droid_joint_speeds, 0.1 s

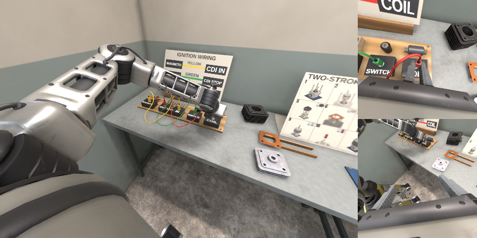R joints 9 65 44 138 -55 94 -3, 265 -235 311, 34 69 -64, 88 -48 -5, 110. L joints 99 36 -118 98 46 -53 86, 598 174 85, 69 3 -72, 4 -100 0, 12. Torso joints 383. Base. Head 35 40. Camera 110 48 445, 63 44 -64, 57 -82 0

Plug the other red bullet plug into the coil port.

[0.00, 0.00, 0.00, 0.00, 0.00, 0.00, 0.00, 0.00, -0.10, -0.02, -0.01, -0.04, -0.16, 0.01, 0.08, 1.00, 0.000, 0.000, 0.000, 0.00, 0.00, 0.00]
